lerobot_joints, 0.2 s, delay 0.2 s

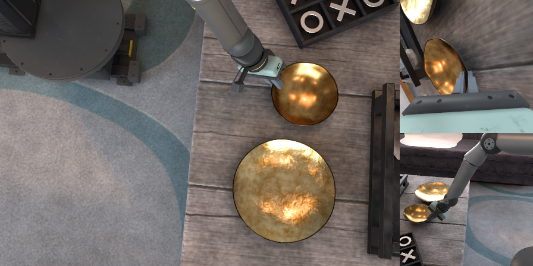R joints 21 90 6 68 12 -16 -108, 697 -206 35, 58 -19 -79, -76 24 -61, 7. Torso joints 387. Camera 514 -531 1082, -1 16 -99, 100 10 0
{"j1.pos": 21.4, "j2.pos": 89.7, "j3.pos": 6.4, "j4.pos": 68.2, "j5.pos": 11.8, "j6.pos": -15.8, "j7.pos": -108.2, "grip.pos": 6, "t1.pos": 387.0}

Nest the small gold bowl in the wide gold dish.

{"j1.pos": 24.2, "j2.pos": 81.8, "j3.pos": 8.1, "j4.pos": 76.9, "j5.pos": 12.6, "j6.pos": -16.9, "j7.pos": -110.5, "grip.pos": 0, "t1.pos": 386.8}
